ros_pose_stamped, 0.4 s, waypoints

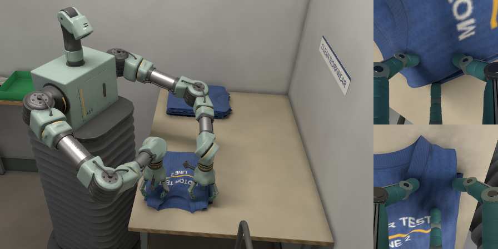R 382 -12 831, -1 1 -100, -100 7 1, 56, tips 0 -36 147, 31 18 147, -31 18 147. L 557 77 832, 0 0 -100, -43 90 0, 56, tips 0 36 147, 31 -18 146, -31 -18 147. Base. Camera 974 -894 1936, -38 72 -58, 87 49 4
right_pose: {position: {x: 0.3822, y: -0.0119, z: 0.8312}, orientation: {x: 0.681, y: -0.733, z: -0.004, w: 0.001}}
right_gripper: {position: 0.0557}
right_thumb: {thumb_x: 0.0000, thumb_y: -0.0357, thumb_z: 0.1470}
right_index: {index_x: 0.0309, index_y: 0.0180, index_z: 0.1469}
right_middle: {middle_x: -0.0312, middle_y: 0.0180, middle_z: 0.1465}
left_pose: {position: {x: 0.5569, y: 0.0772, z: 0.8319}, orientation: {x: 0.220, y: -0.976, z: 0.000, w: 0.000}}
left_gripper: {position: 0.0558}
left_thumb: {thumb_x: 0.0000, thumb_y: 0.0361, thumb_z: 0.1468}
left_index: {index_x: 0.0310, index_y: -0.0179, index_z: 0.1465}
left_middle: {middle_x: -0.0310, middle_y: -0.0178, middle_z: 0.1466}
base: {forward: 0.0000, left: 0.0000, turn_left: 0.000}

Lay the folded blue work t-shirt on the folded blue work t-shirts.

right_pose: {position: {x: 0.3822, y: -0.0119, z: 0.8252}, orientation: {x: 0.681, y: -0.733, z: -0.005, w: 0.001}}
right_thumb: {thumb_x: 0.0000, thumb_y: -0.0358, thumb_z: 0.1470}
right_index: {index_x: 0.0310, index_y: 0.0181, index_z: 0.1468}
right_middle: {middle_x: -0.0313, middle_y: 0.0180, middle_z: 0.1465}
left_pose: {position: {x: 0.5569, y: 0.0772, z: 0.8279}, orientation: {x: 0.222, y: -0.975, z: 0.004, w: -0.002}}
left_gripper: {position: 0.0557}
left_thumb: {thumb_x: 0.0000, thumb_y: 0.0362, thumb_z: 0.1468}
left_index: {index_x: 0.0310, index_y: -0.0180, index_z: 0.1464}
left_middle: {middle_x: -0.0313, middle_y: -0.0176, middle_z: 0.1465}
base: {forward: -0.0005, left: 0.0005, turn_left: 0.000}
